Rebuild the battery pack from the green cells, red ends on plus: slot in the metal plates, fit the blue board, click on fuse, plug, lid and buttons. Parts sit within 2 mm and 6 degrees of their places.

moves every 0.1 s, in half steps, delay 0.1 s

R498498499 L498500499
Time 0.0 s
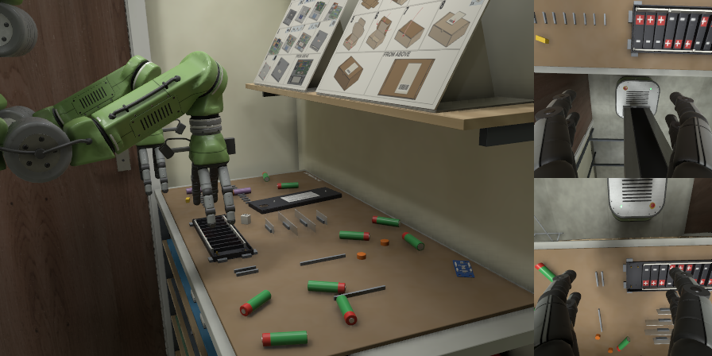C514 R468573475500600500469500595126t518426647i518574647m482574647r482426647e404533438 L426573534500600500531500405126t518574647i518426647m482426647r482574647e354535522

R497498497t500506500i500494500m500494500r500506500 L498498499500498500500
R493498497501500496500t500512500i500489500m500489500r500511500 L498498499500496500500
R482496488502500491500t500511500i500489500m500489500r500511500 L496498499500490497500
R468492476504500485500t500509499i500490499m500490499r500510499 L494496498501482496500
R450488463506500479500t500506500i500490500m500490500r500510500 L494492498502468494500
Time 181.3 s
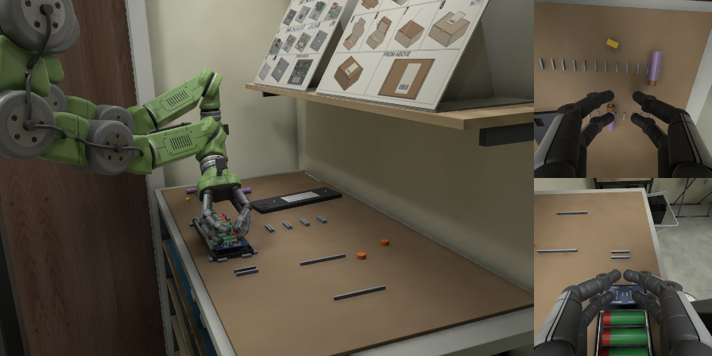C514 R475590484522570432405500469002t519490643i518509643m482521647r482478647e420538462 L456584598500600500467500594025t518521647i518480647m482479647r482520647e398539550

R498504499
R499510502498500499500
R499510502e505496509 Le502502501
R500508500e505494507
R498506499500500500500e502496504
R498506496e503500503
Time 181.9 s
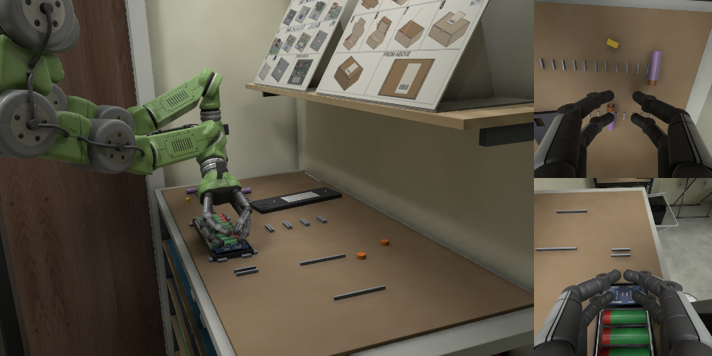C514 R475592485523569431405500469002t519490643i518509643m482521647r482478647e421537463 L456584598500600500467500594025t518521647i518480647m482479647r482520647e398540551

Re502496501 Le502502501
R500500497
hold
R498502499
hold
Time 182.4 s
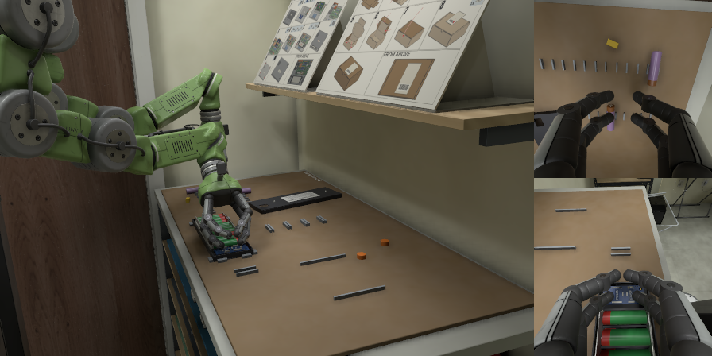C514 R475593485522569431405500469002t519490643i518509643m482521647r482478647e421537463 L456584598500600500467500594025t518521647i518480647m482479647r482520647e398540551

R497502497
hold
R500504497
R500504497
R498504499
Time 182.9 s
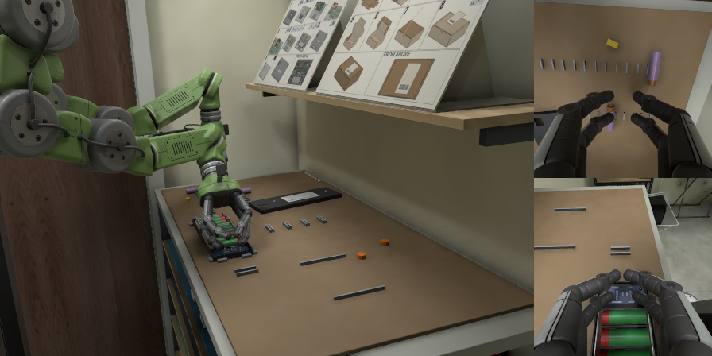C514 R475594485522569431405500469002t519490643i518509643m482521647r482478647e421538463 L456584598500600500467500594025t518521647i518480647m482479647r482520647e398540551

hold
hold
R500500497
hold
hold
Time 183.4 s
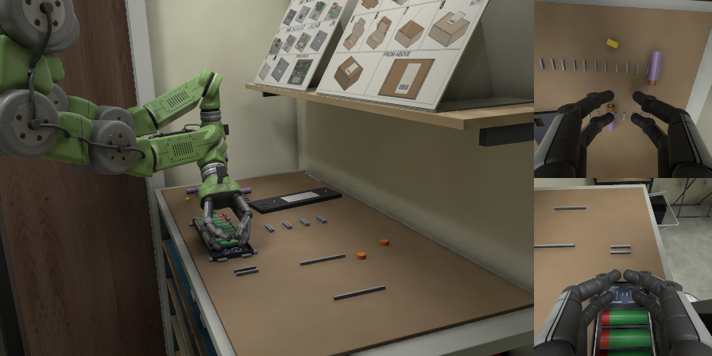C514 R475594485522569431405500469002t519490643i518509643m482521647r482478647e421538463 L456584598500600500467500594025t518521647i518480647m482479647r482520647e398540551

Ri500501500m500486495r500514495
Rt500496501i500504502m500490497r500510497
Rt500489503i500512504m500499499r500502499
Rt500482503i500519504m500508500r500493500
Rt500483502i500518502m500511500r500489500
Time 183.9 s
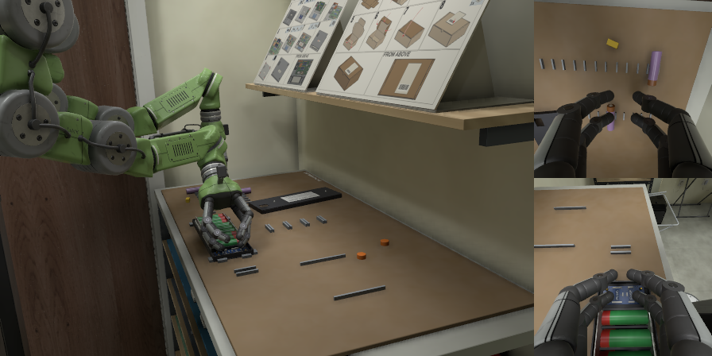C514 R475595485522569431405500469017t519483645i518516645m482521647r482478647e421538463 L456584598500600500467500594025t518521647i518480647m482479647r482520647e398540551

hold
R497498497m500505500r500495500
Rt500499500m500501500r500499500
hold
R500498497
R500496497
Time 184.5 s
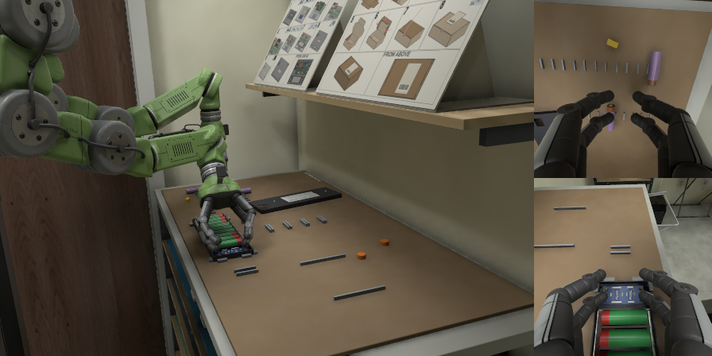C514 R475594485522569431405500469046t519469647i518531647m482531647r482468647e421538463 L456584598500600500467500594025t518521647i518480647m482479647r482520647e398540551

hold
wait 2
R498496499 L497498497500498500500t500499500i500501500m500503499r500498499
R500490497t500503500i500497500m500497500r500503500 L495498496497494500500t500495499i500507498m500508498r500492498
R503476493503500500500t500503499i500496499m500495499r500504499 L491500492496488499500t500498500i500502500m500502500r500498500
R508466483506500502500t500507499i500490498m500490498r500510498 L486500489494480501500t500497499i500505499m500505499r500495499
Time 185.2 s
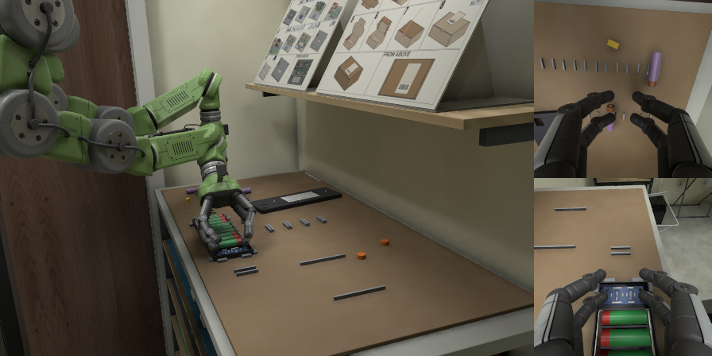C514 R475593485522569431405500469045t519470647i518530647m482531647r482469647e421537463 L456584598500600500465500594022t518519646i518481646m482482646r482518646e398540551

R524462460516500505500t500501500i500499500m500499500r500501500 L478502482490466502500t500501501i500499501m500498501r500502501
R540466435527500509500r500499501 L472502477487454503500
R555472413535502510500 L466504472483444505500i500498501r500503501
R563476399540500514500 L461506469481436508500
R569478392544500515500 L460508467480432512500
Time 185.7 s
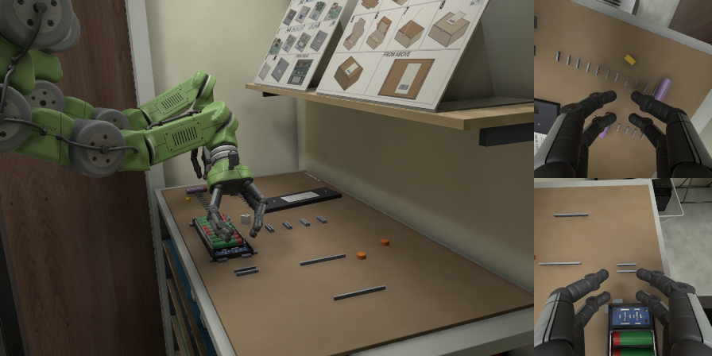C514 R483586473518581444405500469038t519473646i518527646m482527646r482473647e419537452 L450585593500600490437508577020t518518647i518483647m482483647r482517647e394541549

R571480390546500514500 L458510469480432515500
R572486391544500512500 L460512470480434515500
R568490396541500513500 L462514474482438516500
R561494405537500512500 L468512476485448516500
R552496419534500509500 L472510480486458514500
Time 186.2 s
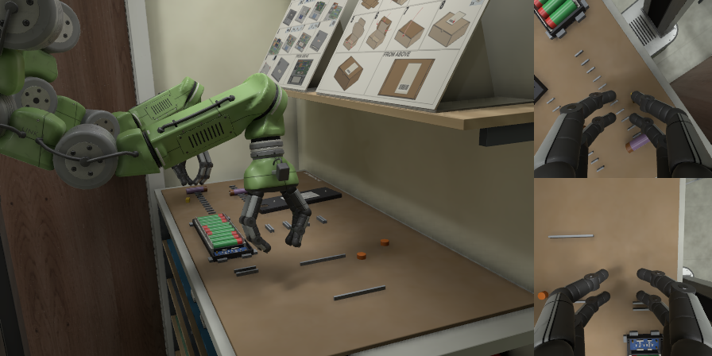C514 R500582447505598481405499469039t519472646i518527646m482527647r482472647e424538443 L440588585500596473404507527020t518518647i518482647m482482647r482518647e389541547

R538504440523500506500 L480514484490472510500
R523508462515500504500 L486518492495482506500
R509510482 L493516497497492503500
R501508496 L496510499
Re492486501 L497504500500500500500e498466499
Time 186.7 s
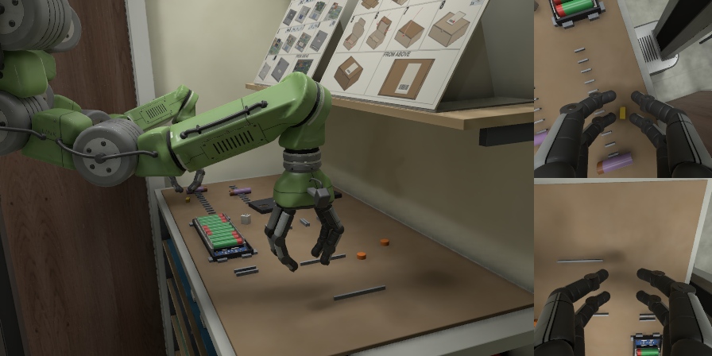C514 R509583434499600500405499469039t519472646i518528646m482527647r482472647e434536437 L436591582499594466400500502020t518518647i518482647m482482647r482518647e386541545

hold
Re494488501
hold
hold
hold
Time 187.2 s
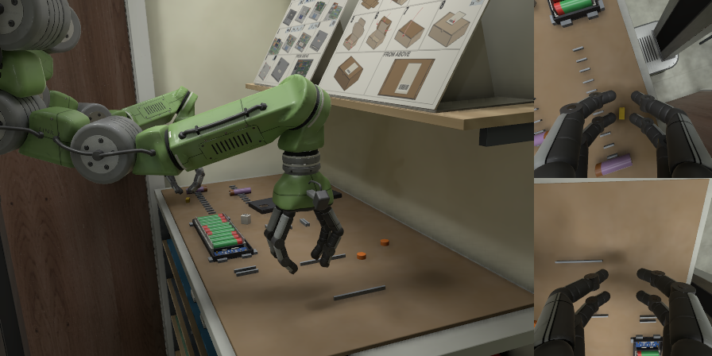C514 R509584434500600500405499469039t519472646i518528646m482527647r482472647e434534438 L436592582499594466400500502020t518518647i518482647m482482647r482518647e386537545

hold
hold
hold
L497500500
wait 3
L500510500
L500520500t500496500i500503500m500503500r500497500
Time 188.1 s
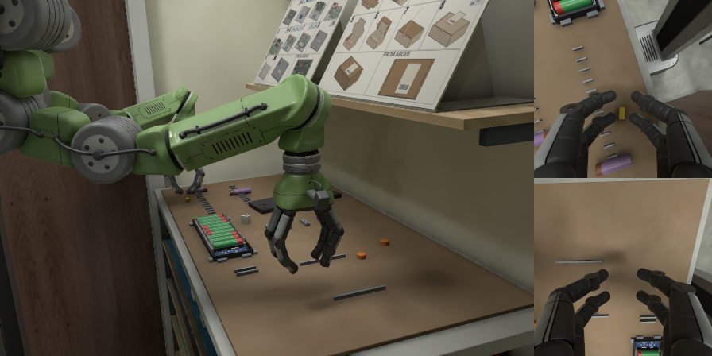C514 R509584434499600499405499469039t519472646i518528646m482527647r482472647e434534438 L436592582499594466400500502020t518518647i518482647m482482647r482518647e386537545

L498526499t500494500i500505500m500505500r500495500
L498524499t500494500i500505500m500506500r500495500
L498514499t500494500i500505500m500506500r500495500
Lt500494500i500505500m500506500r500494500
Lt500494500i500506500m500506500r500494500
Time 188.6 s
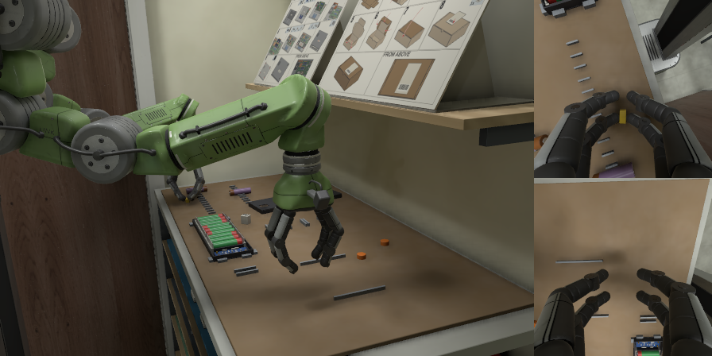C514 R509584434499600499405499469039t519472646i518528646m482527647r482472647e434534438 L436597582499594466400500503008t518511647i518487647m482488647r482513647e386540545

L497500497500498500500t500495499i500506499m500501499r500499499
Lt500498500i500503500m500504499r500497499
Lt500496498i500505497m500509496r500491496
Lt500491495i500512494m500516493r500484493
Lm500516493
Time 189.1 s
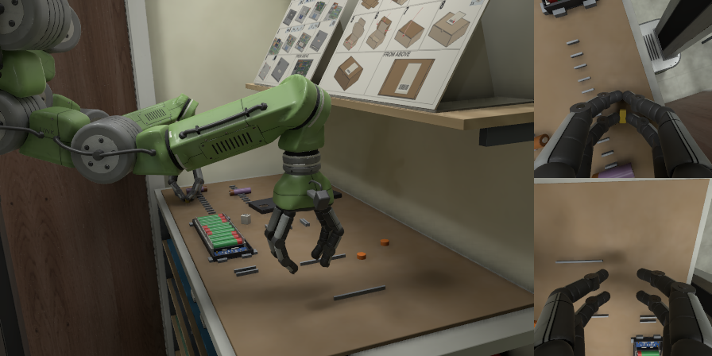C514 R509584434499600500405499469039t519472646i518528646m482527647r482472647e434534438 L436597582500594466400500502000t518506647i518492647m482489648r482512647e386540545

Lt500498498i500503498m500508497r500493497
Lt500498499
Lt500498499
Li500503499
hold
L498496499t500498499
L498490499
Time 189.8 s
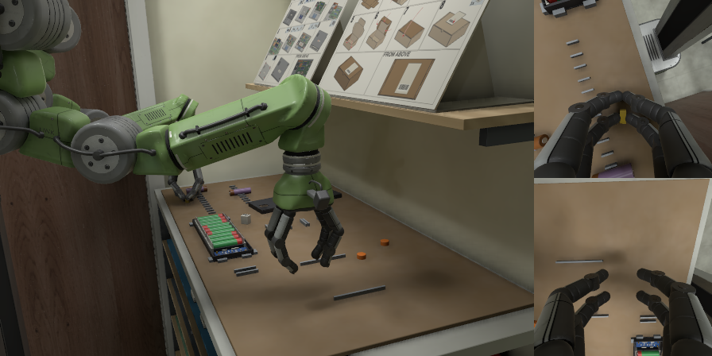C514 R509584434499600500405499469039t519472646i518528646m482527647r482472647e434534438 L436597582500594466400500502000t518506646i518492646m482489647r482511647e386540545

L500478497501504498500
L503466493501508498500
L514462476502522494500
L527468457504536488500
L539480439507552482500
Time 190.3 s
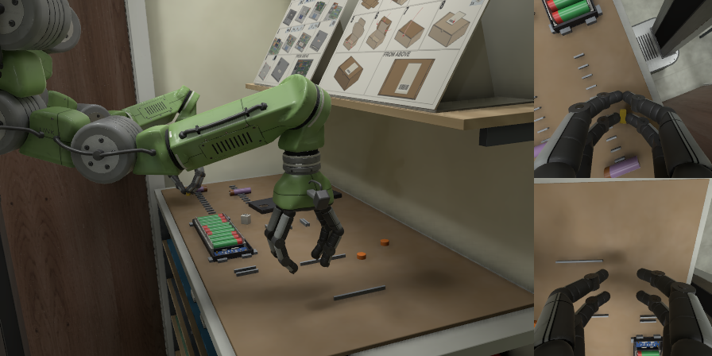C514 R509584434499600499405499469039t519472646i518528646m482527647r482472647e434534438 L438591579499594467401503512000t518506646i518492646m482489647r482511647e386537544

L546492430505562481500
L551498423506570479500t500497499i500504498
L554498417506574479500
L552498413508576481500
L549498414509576482500i500504499
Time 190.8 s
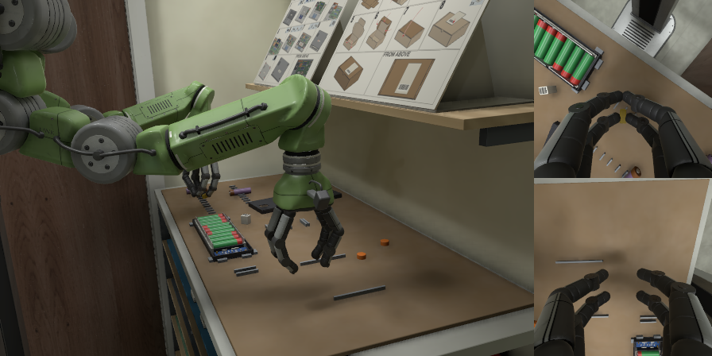C514 R509584434499600499405499469039t519472646i518528646m482527647r482472647e434534438 L451589560497597475426515566000t518505646i518493646m482489647r482511647e386538539

L546498414509576482500t500498499
L543498411510576485500
L537500409512576489500
L532500410513576493500
L526498410515576494500
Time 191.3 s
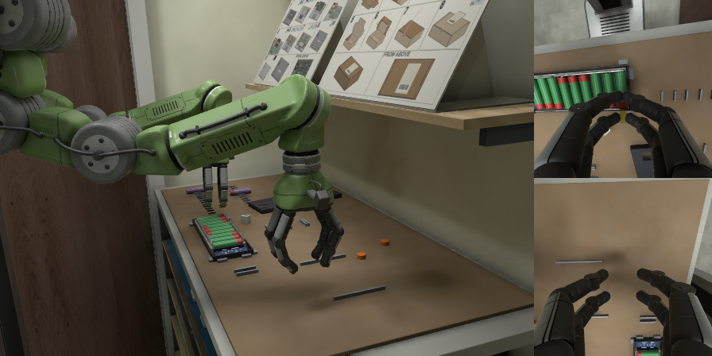C514 R509584434500600499405499469039t519472646i518528646m482527647r482472647e434534438 L463589537496599487487512598000t518506646i518493646m482489647r482511647e389538535

L523498408515576497500i500503499
L518498407517574501500
L513498408517574504500
L510498408519572508500
L507500408520572511500
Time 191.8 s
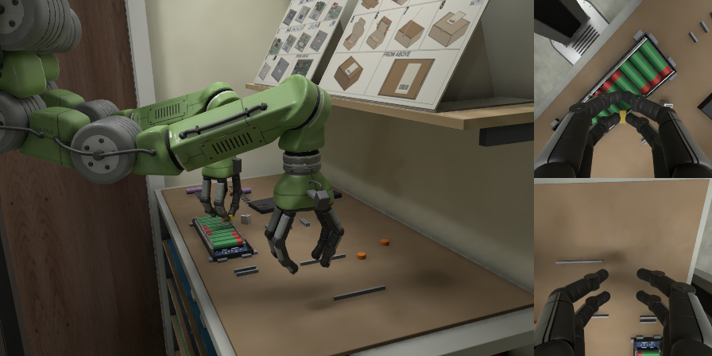C514 R509584434499600499405499469039t519472646i518528646m482527647r482472647e434534438 L468589514492599508553497585000t518506646i518493646m482489647r482511647e397535528

L507498411517568514500
L507498415516564515500
R497498500 L506498425513556516500
L503502438512546514500
L501512460507532511500
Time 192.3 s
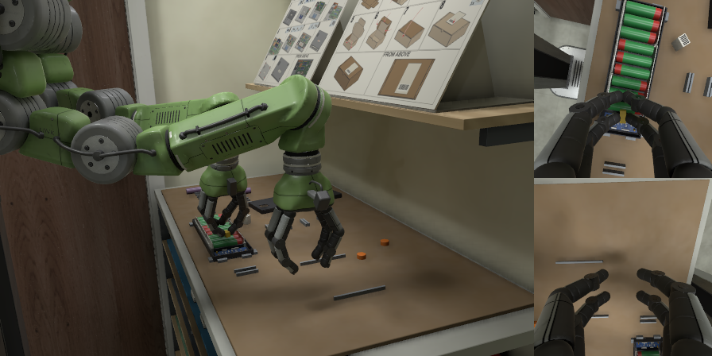C514 R509584433499600500405499469039t519472646i518528646m482527647r482472647e434534438 L470589493489595529590497543000t518506646i518493646m482489647r482511647e409528514

L500520477503518505500
L498520493500508503500t500497499i500504498
L497512500
L497504503498500499500
L497500500i500503499
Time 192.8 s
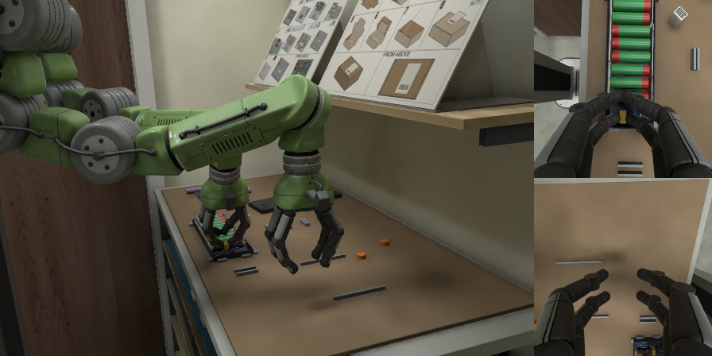C514 R509584434500600500405499469039t519472646i518528646m482527647r482472647e433534438 L471593488489594533595501531000t518506646i518493646m482489647r482511647e412527509

hold
Lt500498499
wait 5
L497500503
hold
L497498503
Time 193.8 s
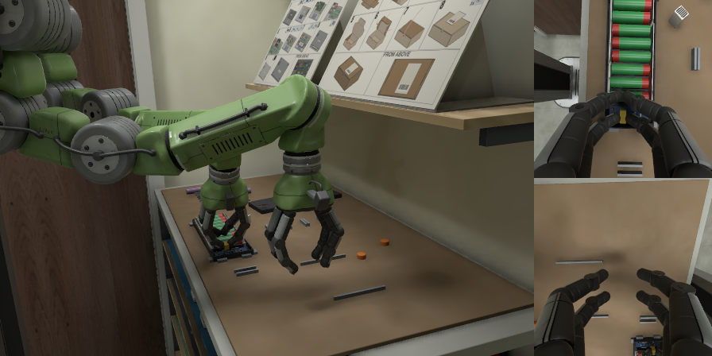C514 R509584434499600500405499469039t519472646i518528646m482527647r482472647e434534438 L470593488489594532595500531000t518506646i518493646m482489647r482511647e412527509

Lt500497499i500504499
hold
Li500504498
L497500500502500504500
L498502496507498511500
L499502494510496516500
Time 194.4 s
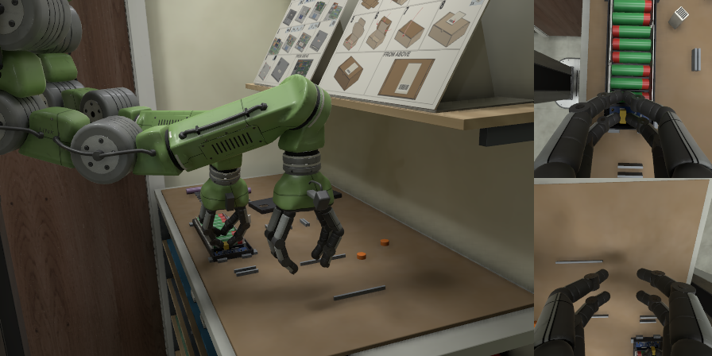C514 R509584434500600500405499469039t519472646i518528646m482527647r482472647e434534438 L470594488487593533595502531000t518506646i518493646m482489647r482511647e413527509

L501504496512498520500t500498499e548484469
Re500498500 L501504498510500516500i500503499
Re500494500 L500504500507500508500e521506486
L500502500
L500504500500500500500
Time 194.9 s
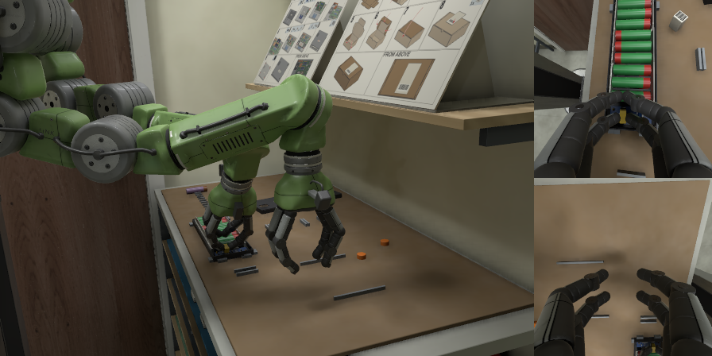C514 R510584433499600500405499469039t519472646i518528646m482527647r482472647e433534438 L471595487476588541594510533000t518506646i518493646m482489647r482511647e422524503

L503500500495500496500
L499502502492500488500
L493504505488500483500r500493498
L491504505486500479500r500493498
L491504505488500483500
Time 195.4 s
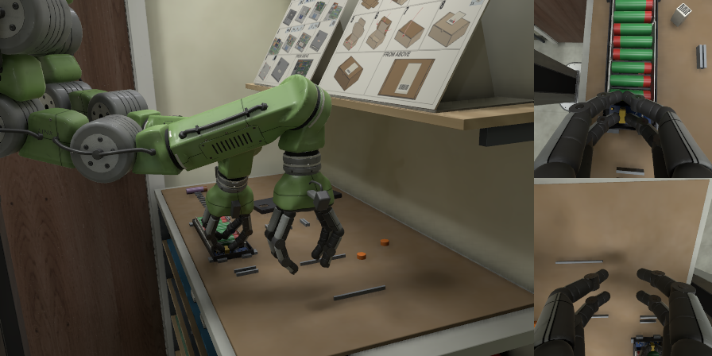C514 R509584434499600500405499469039t519472646i518528646m482527647r482472647e433534438 L471596487483592535594505533000t518506646i518492646m482489647r482510647e418528506

L493502505493500489500
hold
L497502503
Lt500493497i500510496m500514494r500487495
Lt500488494i500517491m500521490r500480490
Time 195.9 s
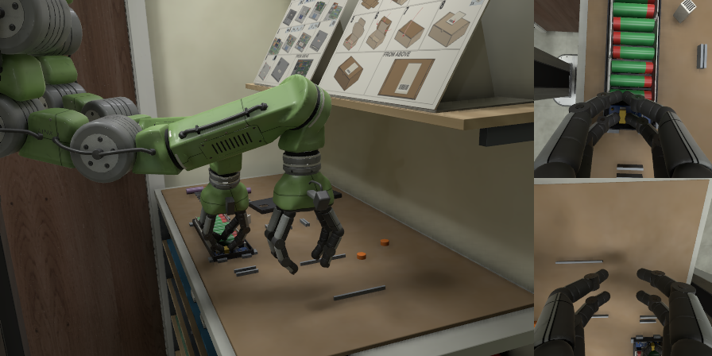C514 R509584434499600500405499469039t519472646i518528646m482527647r482472647e434534438 L471596488489594531595500533000t518505646i518492646m482489647r482511647e412532510

Lt500487493i500519490m500523488r500478489
Lt500489495i500516492m500521490r500480491
Lt500497498i500507496m500512495r500489495
Lt500507501i500496500m500500499r500501499
Lt500511501i500491501m500495500r500505500
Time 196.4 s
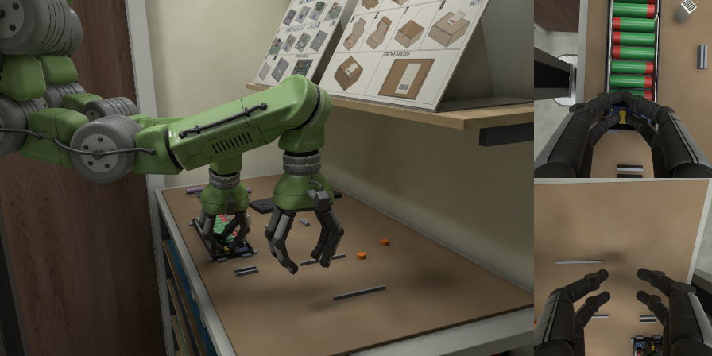C514 R509584434499600500405499469039t519472646i518528646m482527647r482472647e433534438 L470596488489594531595500533000t518505646i518493646m482489647r482510647e412532510

Lm500495499r500506500
Lt500508501m500495500
Lt500506501m500498500r500505501
Lt500505501i500497501r500505501
L497500503r500505501
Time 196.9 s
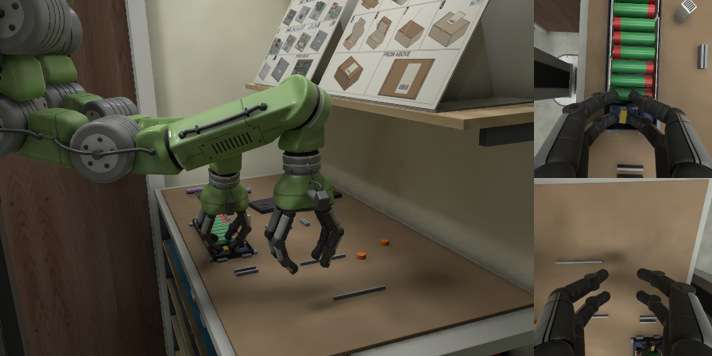C514 R509584433499600500405499469039t519472646i518528646m482527647r482472647e433534438 L470596488489594531595500533013t518515646i518486646m482484646r482514646e412532510

L497494503i500497501m500501500
L497488503t500501500i500501500r500503501
L499478504t500492497i500512496m500511496r500490497
L496478505t500484494i500522490m500521491r500478491
L495486503t500500501i500497501m500498501r500500501
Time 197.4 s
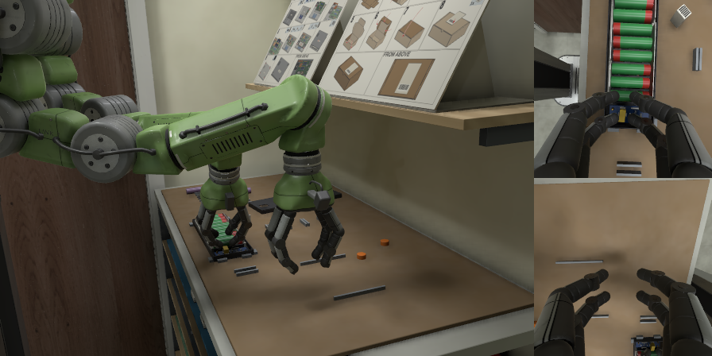C514 R509584434499600500405499469039t519472646i518528646m482527647r482472647e434534438 L471593488489594531595500533007t518513645i518491645m482490645r482512645e412531510

hold
Li500489504
Lt500496500i500502501m500502501r500497501
Lr500495500
Lt500495500m500505500r500495500
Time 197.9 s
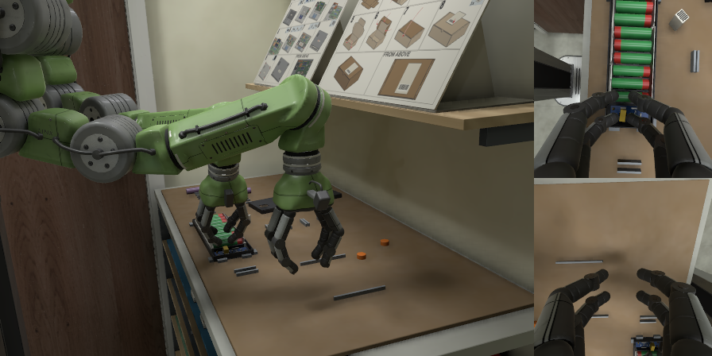C514 R509584434499600500405499469039t519472646i518528646m482527647r482472647e433534438 L470592489489594531595500533009t518513647i518487647m482488647r482512647e411530510

Lt500496500i500505500m500505500r500495500
Lt500496500i500505500m500505500r500495500
Lt500495500i500505500m500505500
L499504502t500496498i500506497m500506497r500494497
L499514502t500485492i500522487m500523487r500477487
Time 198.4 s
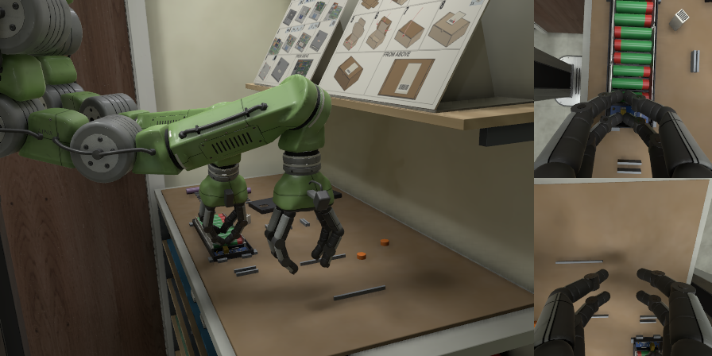C514 R509584434499600500405499469039t519472646i518528646m482527647r482472647e433534438 L470592489489594531595500533000t518507647i518493647m482493647r482507647e411530510

L499520502t500488494i500518491m500518491r500481491
L497520500t500495498i500507497m500507497r500492497
L495524503t500498499i500504498m500504498r500495498
L493528505i500504498m500504499r500496498
L496528505m500502500
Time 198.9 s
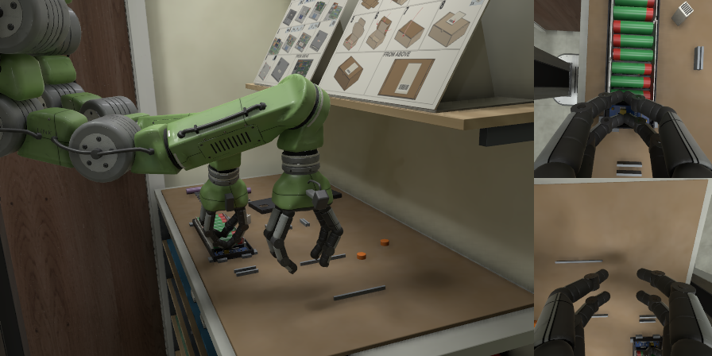C514 R509584434500600500405500469039t519472646i518528646m482527647r482472647e434534438 L470594488490595530595499533000t518506646i518494646m482496644r482507647e412532510

Lr500494498
L496526505r500494498
hold
L496520505t500498499m500502502r500495499
L496508505m500501502
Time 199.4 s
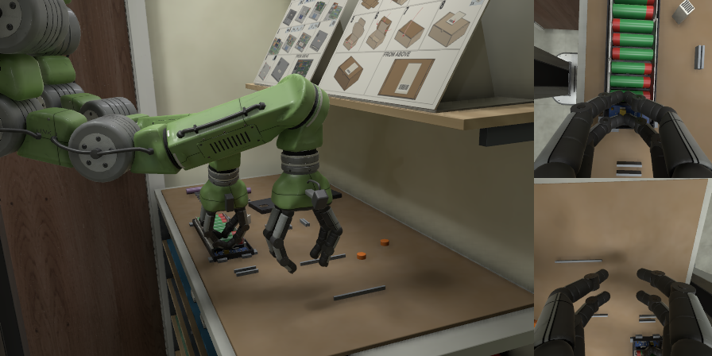C514 R509584434500600500405500469039t519472646i518528646m482527647r482472647e434534438 L471595488491595530595499532000t518506646i518494646m482496643r482507646e412532510

L496500505
L496498505r500495498
L493496505t500498499i500503499m500500501r500496498
Lt500502500i500498500m500496501r500501499
Lt500507500i500493500m500490501r500507500
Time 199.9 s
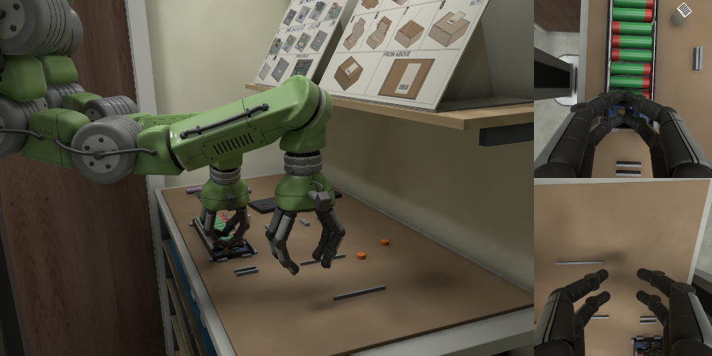C514 R510584433499600500405499469039t519472646i518528646m482527647r482472647e434534437 L471594488489595531595500533000t518507646i518494646m482495645r482508647e412532510

Lt500508500i500491500m500488501r500509500
Lm500491501
Lt500502500m500497501r500503500
L500496500
L499490502i500500501
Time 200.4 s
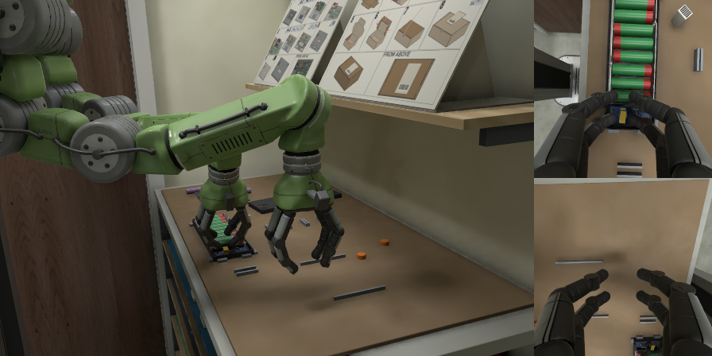C514 R509584434499600500405499469039t519472646i518528646m482527647r482472647e433534438 L470594488489594531595500533014t518515646i518485646m482484646r482516646e411531510

L497486503i500501500m500501500r500499500
L496490502i500501500m500501500
Lt500499500m500501500
Lm500501500r500499500
Lm500501500
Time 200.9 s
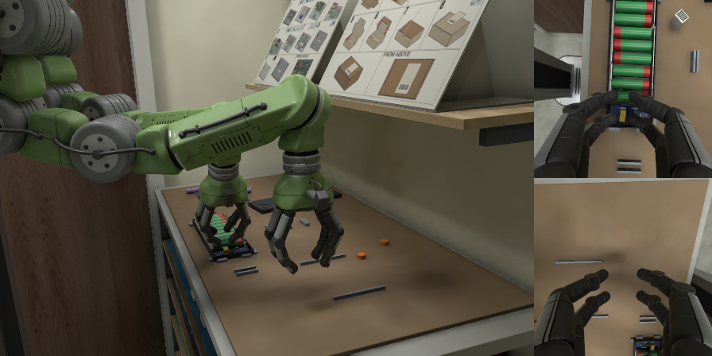C514 R509584434499600500405499469039t519472646i518528646m482527647r482472647e433534438 L470592489489594531595500533014t518515646i518485647m482485647r482515646e411530510

Lm500501500
hold
L497496503
L498490506500502500500t500505500i500496500m500496500r500504500
L502484517500508500500t500509500i500492500m500491500r500508500
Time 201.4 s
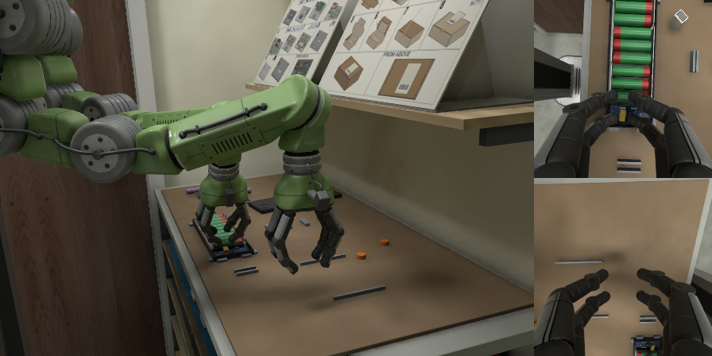C514 R509584434499600500405499469039t519472646i518528646m482527647r482472647e433534438 L470592489489594531595500533013t518514646i518485647m482486646r482515646e411530510

L505480532497516500500m500492500r500508500
L510484557494528501500i500495500
L516488582492538501500e472498544
Re500498500 L521490604493548499500e467498550
L524492617493556499500e464510551
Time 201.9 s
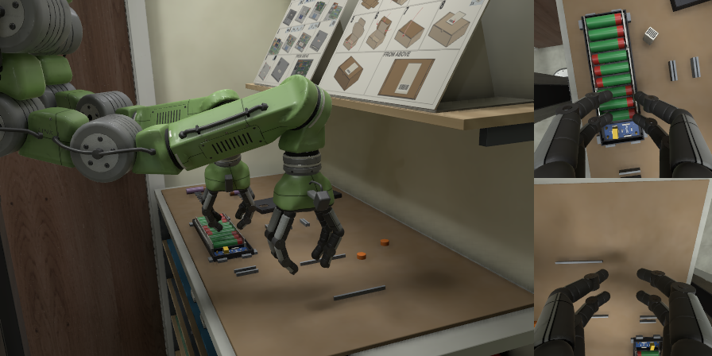C514 R509584433499600500405499469039t519472646i518528646m482527647r482472647e433534438 L473588499494595529599502514029t518523646i518478647m482477647r482523646e407529516

L524498620496558499500e467518548
Re503500500 L524500614498556499500e470526540
Re502496501 L521500602500552497500e476522532
L516504585500544497500
L511508560501530498500
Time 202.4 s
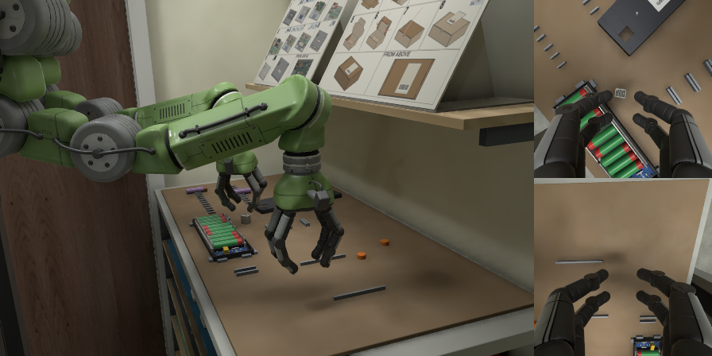C514 R509584434499600500405499469039t519472646i518528646m482527647r482472647e433534438 L480588530509597523593500462030t518523646i518477647m482477647r482523646e399533528

L505514538501518498500
L502512517
L499508504
L497504500
hold
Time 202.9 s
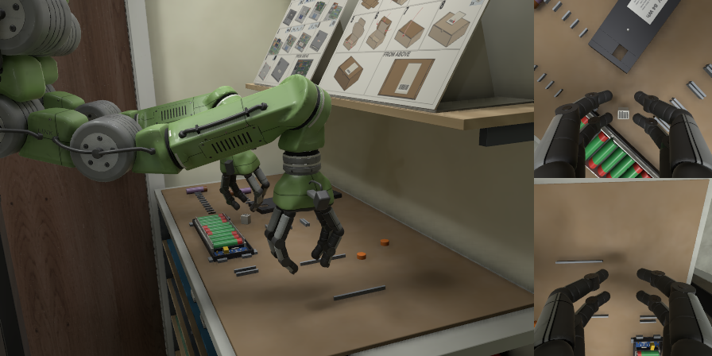C514 R509584434499600500405499469039t519472646i518528646m482527647r482472647e433534438 L482591537513597522588500452030t518523646i518477647m482477647r482523646e397535531

hold
hold
hold
L498506499
L500512497500502500500
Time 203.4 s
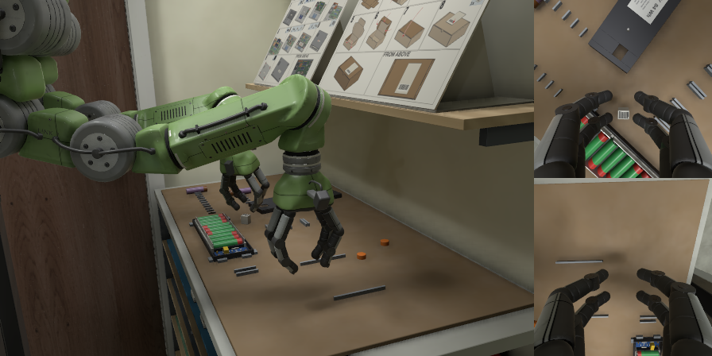C514 R509584434499600500405499469039t519472646i518528646m482527647r482472647e433534438 L482591537513597523588500452030t518523646i518477647m482477647r482523646e397535530

L500518497
L498520499t500498500i500503500m500503500r500498500
L497520500t500496500i500505500m500505500r500495500
L497514500500500500500t500496500i500505500
Lt500496500i500505500m500505500r500495500
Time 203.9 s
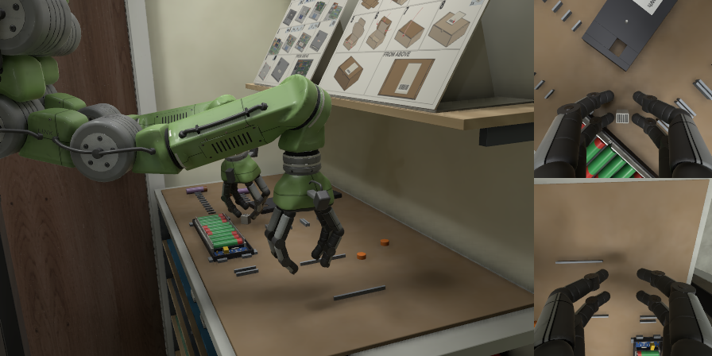C514 R509584434499600500405499469039t519472646i518528646m482527647r482472647e433534438 L482596537513597523587500451024t518520646i518480647m482480647r482520646e397537530

L497502500t500496500i500505500m500505500r500495500
Lt500496500i500505500m500505500r500495500
Lt500496500i500505500m500501500r500501500
Lt500496501i500505500m500500499r500501500
Lt500496501i500505500
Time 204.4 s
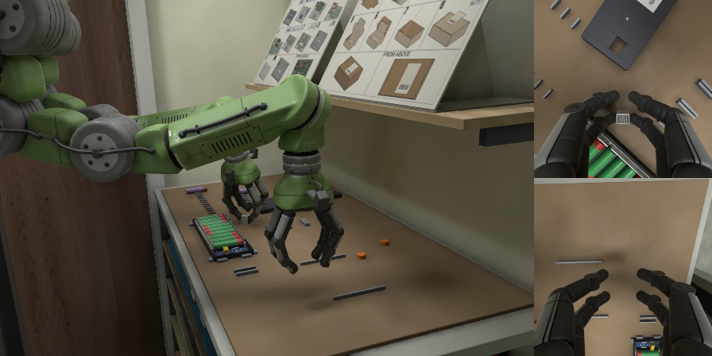C514 R509584434499600500405499469039t519472646i518528646m482527647r482472647e433534438 L482596537513597523587500451011t518514646i518487647m482483647r482518647e397537530

Lt500495500i500505500
Lt500494500i500506500
Lt500494500m500500501
Lt500499499i500502499m500501500r500497499
Lt500496497i500508496m500508497r500490497
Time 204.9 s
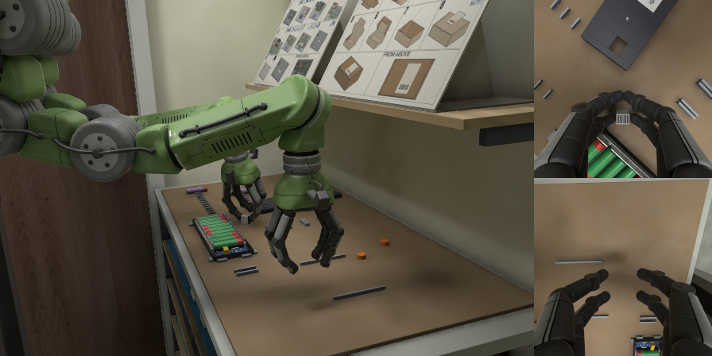C514 R509584434499600500405499469039t519472646i518528646m482527647r482472647e433534438 L482596537512597523587500451000t518507647i518493647m482483647r482518647e397537530

Lt500498498i500505497m500505498r500494498
hold
hold
L497494500
L498490499
L498476496500502500500
